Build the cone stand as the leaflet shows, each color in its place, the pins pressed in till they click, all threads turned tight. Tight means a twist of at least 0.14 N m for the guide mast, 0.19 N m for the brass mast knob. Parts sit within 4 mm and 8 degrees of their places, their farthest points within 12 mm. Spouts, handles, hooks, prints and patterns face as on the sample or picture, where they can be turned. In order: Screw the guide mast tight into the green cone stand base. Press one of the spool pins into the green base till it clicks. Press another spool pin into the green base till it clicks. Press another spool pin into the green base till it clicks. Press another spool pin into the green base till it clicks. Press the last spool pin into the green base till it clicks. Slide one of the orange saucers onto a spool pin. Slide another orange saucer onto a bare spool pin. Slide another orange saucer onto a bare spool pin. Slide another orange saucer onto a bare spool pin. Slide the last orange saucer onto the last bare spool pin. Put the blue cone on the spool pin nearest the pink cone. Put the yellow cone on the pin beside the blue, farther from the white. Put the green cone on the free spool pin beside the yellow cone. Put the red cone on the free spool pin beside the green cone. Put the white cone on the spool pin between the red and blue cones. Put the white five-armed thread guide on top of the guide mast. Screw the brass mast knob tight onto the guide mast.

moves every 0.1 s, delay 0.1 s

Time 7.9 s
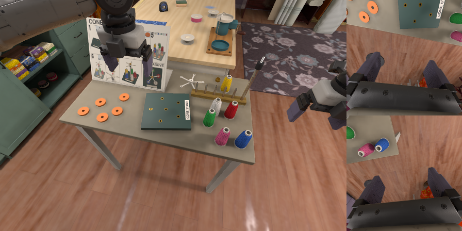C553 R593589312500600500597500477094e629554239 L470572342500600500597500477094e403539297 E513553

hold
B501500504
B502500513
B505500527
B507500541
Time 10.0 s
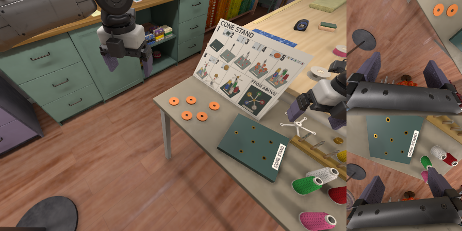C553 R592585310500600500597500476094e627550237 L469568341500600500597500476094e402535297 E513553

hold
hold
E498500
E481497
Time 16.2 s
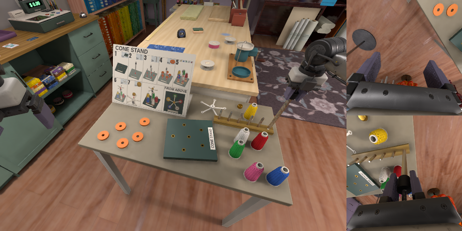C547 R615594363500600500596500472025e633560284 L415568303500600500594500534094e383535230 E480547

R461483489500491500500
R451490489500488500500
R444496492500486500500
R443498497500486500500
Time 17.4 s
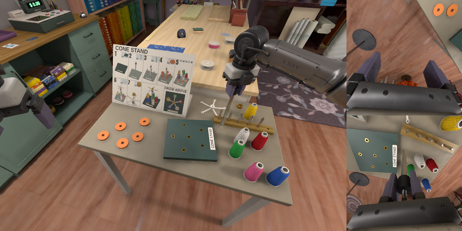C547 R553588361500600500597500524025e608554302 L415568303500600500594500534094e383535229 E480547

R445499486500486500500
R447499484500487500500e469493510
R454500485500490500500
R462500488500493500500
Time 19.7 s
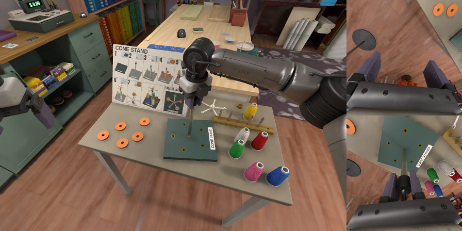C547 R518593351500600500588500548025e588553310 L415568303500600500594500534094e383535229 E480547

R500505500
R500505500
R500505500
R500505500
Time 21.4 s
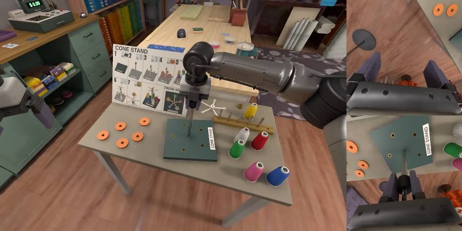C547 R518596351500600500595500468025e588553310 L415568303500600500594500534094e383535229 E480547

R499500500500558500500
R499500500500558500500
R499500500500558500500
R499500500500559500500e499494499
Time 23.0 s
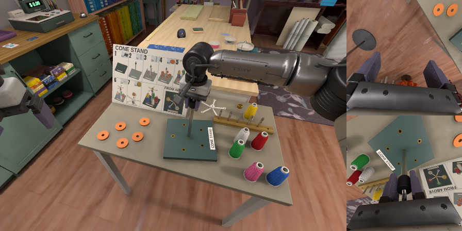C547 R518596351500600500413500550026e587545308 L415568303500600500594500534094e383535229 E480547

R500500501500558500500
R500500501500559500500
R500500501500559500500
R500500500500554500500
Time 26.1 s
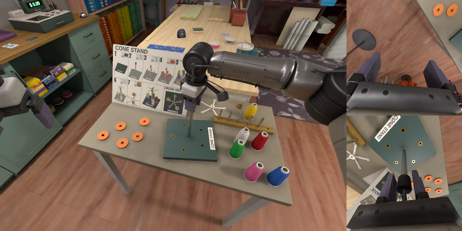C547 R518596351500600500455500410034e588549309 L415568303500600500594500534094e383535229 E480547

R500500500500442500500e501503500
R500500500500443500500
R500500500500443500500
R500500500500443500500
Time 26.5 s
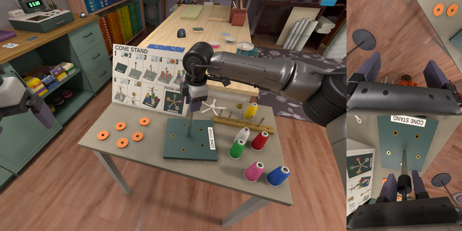C547 R518596351500600500535500406034e588551309 L415567303500600500594500534094e383535229 E480547

R500500500500442500500e500503501
R500500500500442500500
R500500500500442500500
R500501500500442500500
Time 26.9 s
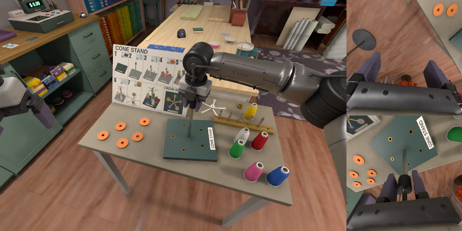C547 R518596351500600500593500462034e588553310 L415568303500600500594500534094e383535229 E480547

R500500500500442500500
R500500500500443500500e500501500
R500500500500443500500
R500500500500446500500
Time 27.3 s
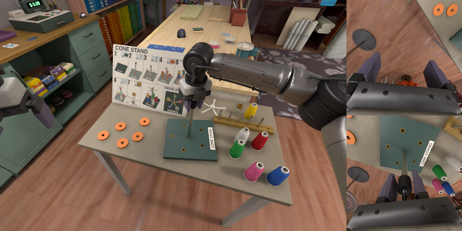C547 R518596351500600500591500542034e589555310 L415568303500600500594500534094e383535229 E480547

R500500500500465500500
R500500500500486500500
hold
R500500500500500500488
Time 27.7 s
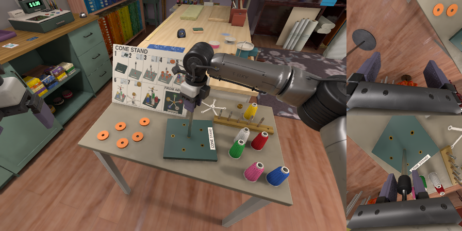C547 R518596351500600500566500576034e589556310 L415568303500600500594500534094e383535229 E480547

hold
hold
hold
hold
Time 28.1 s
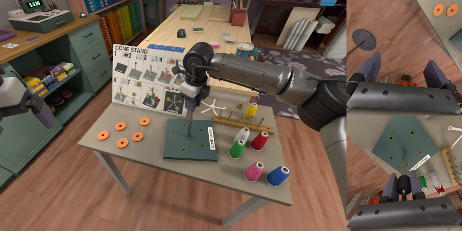C547 R518596351500600500566500575026e589556310 L415568303500600500594500534094e383535229 E480547

hold
R500500500500504500495
R500500500500523500500
R500500500500544500500
R500500500500556500500e500494499
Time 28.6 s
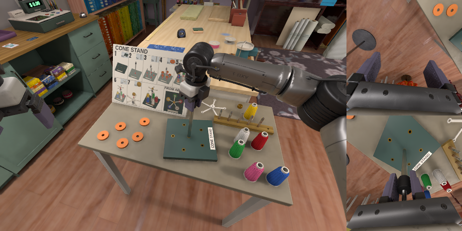C547 R518596351500600500580500560025e589556310 L415568303500600500594500534094e383535229 E480547

R500500500500558500500
R500500500500558500500
R500500500500558500500
R500500500500559500500e499494499
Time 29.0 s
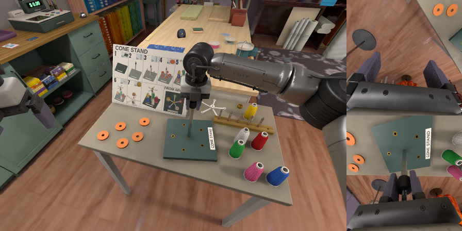C547 R518596351500600500598500482025e589554310 L415568303500600500594500534094e383535229 E480547

R500500500500559500500
R499500500500558500500
R499500500500558500500
R499500500500558500500e499494499
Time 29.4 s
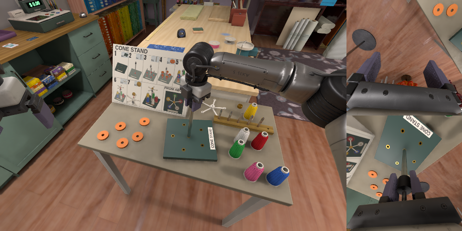C547 R518596351500600500553500415025e588552310 L415567303500600500594500534094e383535229 E480547

R499500500500558500500
R499500500500558500500
R499500500500559500500
R499500500500559501500e499493499
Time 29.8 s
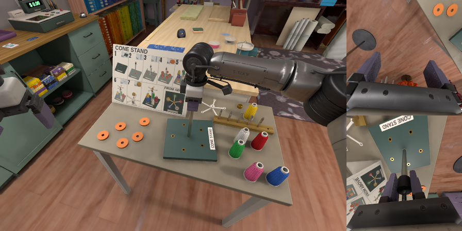C547 R518596351500600500472500404025e588550309 L415568303500600500594500534094e383535229 E480547

R499500501500558501500
R499500501500558500500
R499500501500558501500
R499500501500558501500e499493498
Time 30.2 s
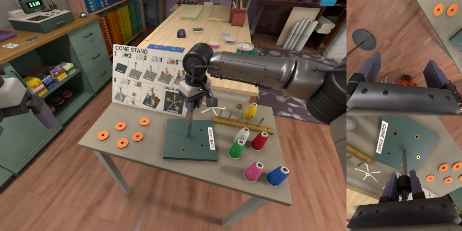C547 R518597351500600500410500456025e588548309 L415568303500600500594500534094e383535230 E480547

R499500501500558500500
R499500501500559500500
R500500501500559500500
R500500501500558500500
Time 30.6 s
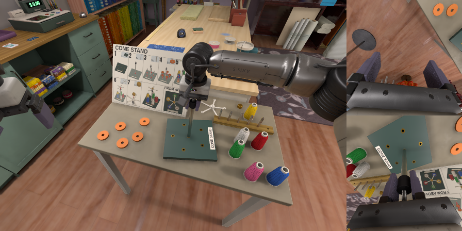C547 R518596351500600500407500537025e587545308 L415568303500600500594500534094e383535229 E480547

R500500501500558500500e498491498
R500500501500559500500
R500500501500559500500
R500500501500558500500
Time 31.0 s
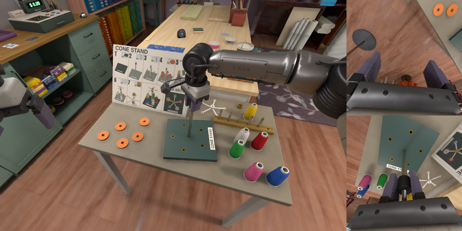C547 R518597351500600500465500594025e586542307 L415568303500600500594500534094e383535229 E480547

R500500501500554500500
R500500500500535500500
R500500500500514500500
hold
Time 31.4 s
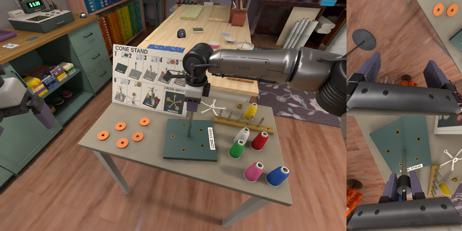C547 R518597351500600500525500597025e586540307 L415568303500600500594500534094e383535229 E480547

hold
R500500500500500500510
R500500500500500500508
hold
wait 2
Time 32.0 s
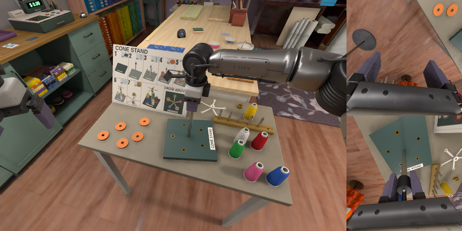C547 R518597351500600500526500597031e586540307 L415568303500600500594500534094e383535229 E480547

hold
R500500500500496500500
R500500500500477500500e500501500
R500500500500456500500
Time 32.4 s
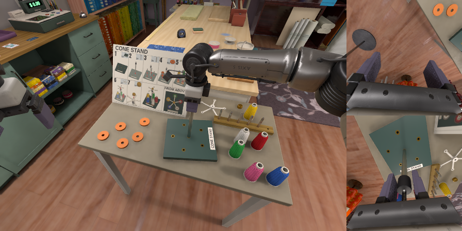C547 R518597351500600500521500598033e586540307 L415568303500600500594500534094e383535229 E480547

R500500500500445500500
R500500500500442500500
R500500501501441500500
R500500500500442500500e502505501
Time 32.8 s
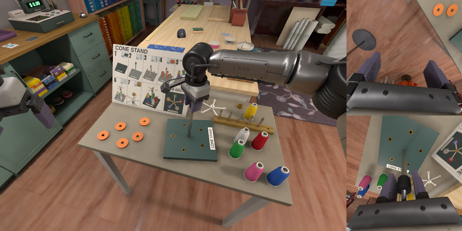C547 R518596351500600500446500584033e586543307 L415568303500600500594500534094e383535229 E480547

R500500500500442500500
R500500500500442500500
R500501500500442500500
R500500500500442500500
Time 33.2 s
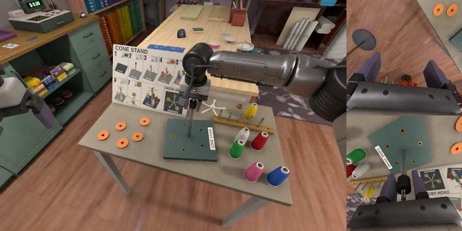C547 R518597351500600500402500517033e587545308 L415568303500600500594500534094e383535229 E480547

R500500500500442500500e501505501
R500500500500441500500
R500500500500441500500
R500500500500442500500
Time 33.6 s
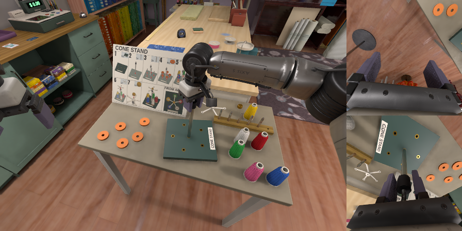C547 R518596351500600500421500438033e588548309 L415568303500600500594500534094e383535229 E480547

R500500500500442500500e501505501
R500500500500442501500
R500500500500442500500
R500500500500442500500e500504501
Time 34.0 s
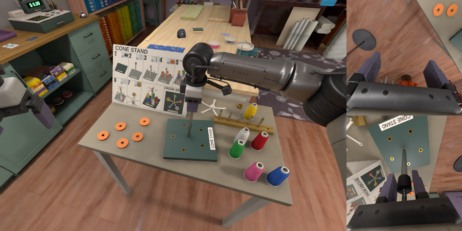C547 R518597351500600500492500400033e588551309 L415568303500600500594500534094e383535229 E480547

R500500500500442500500
R500500500500442500500
R500500500500442500500
R500500500500441500500e500501500
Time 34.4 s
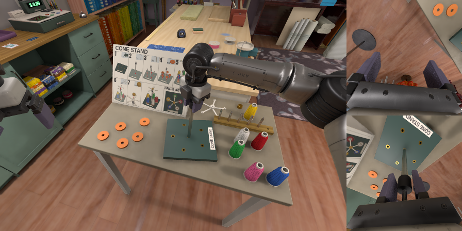C547 R518596351500600500568500427033e588553310 L415568303500600500594500534094e383535229 E480547

R501500500500441500500
R500500500500442500500
R500500500500442500500
R500500500500442500500
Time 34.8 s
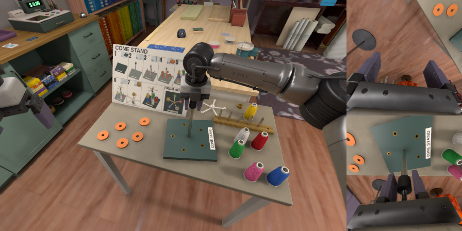C547 R518596351500600500600500501033e589554310 L415568303500600500594500534094e383535229 E480547

R500500500500442500500
R500501500500445500500e500500500
R500500500500464500500
hold
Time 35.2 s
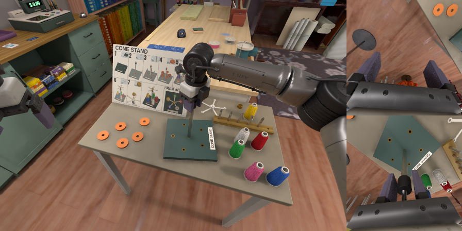C547 R518596351500600500570500572033e589556310 L415568303500600500594500534094e383535229 E480547

hold
R500500500500500500488
hold
hold
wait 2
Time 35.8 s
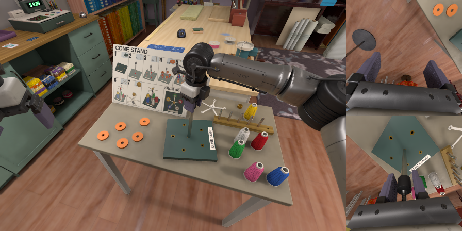C547 R518596351500600500566500575033e589555310 L415568303500600500594500534094e383535229 E480547

hold
R500500500500504500500
R500500500500523500500
R500500500500544500495
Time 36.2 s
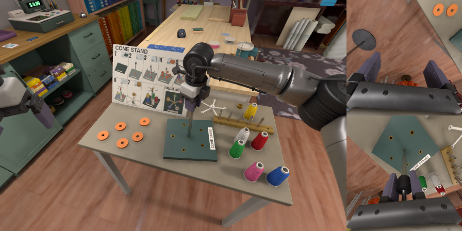C547 R518596351500600500567500574026e589555310 L415568303500600500594500534094e383535229 E480547

R500500500500556500500
R500500500500558500500
R500500500500558500500
R500500500500559500500e500495499
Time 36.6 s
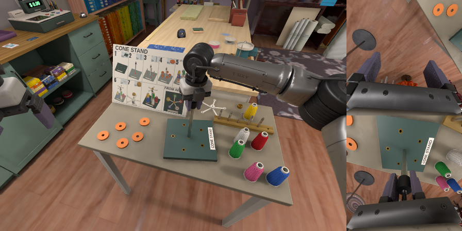C547 R518596351500600500599500513026e589555310 L415568303500600500594500534094e383535229 E480547

R500500500500559500500
R500500500500558500500
R499500500500558500500e499494499
R499500500500558500500
